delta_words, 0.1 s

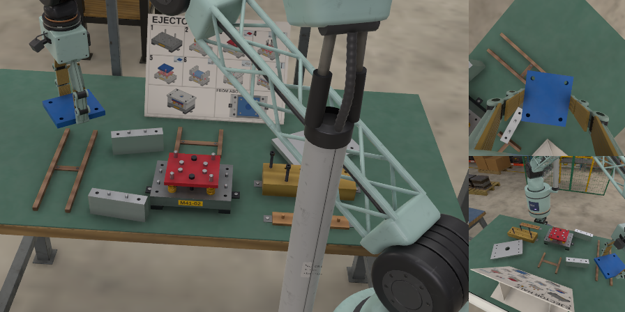R -384 934 1357, -1 100 1, -53 -1 85, 116. Base. Camera 1069, 3 63 78, 100 -5 0

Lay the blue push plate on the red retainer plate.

R right 45 up 19 near 25 tipnear 1 cw 5 close 12 B500500500
